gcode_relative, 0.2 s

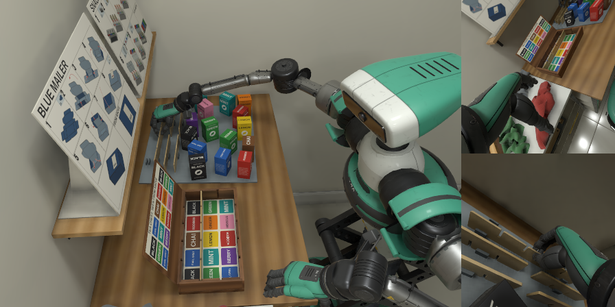R 676 -532 50, 22 -2 -97, 97 -13 22, 0, tips 15 42 123, 23 54 125, 6 54 125, -10 40 59, -21 40 54. L 375 299 247, 0 -1 -100, -77 64 -1, 96, tips 15 12 123, 21 -106 124, 4 -106 125, -13 -107 122, -28 -104 102. Base. Camera 571 683 1026, -10 -73 -68, -99 14 -1

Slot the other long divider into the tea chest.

T1 G91 G1 X0.0 Y-0.1 Z13.0 A0.0 B0.0 C0.0 S0.5
T1 M100 (ring) 0.1 0.9 -1.7
T1 M100 (little) -0.3 0.8 -1.2
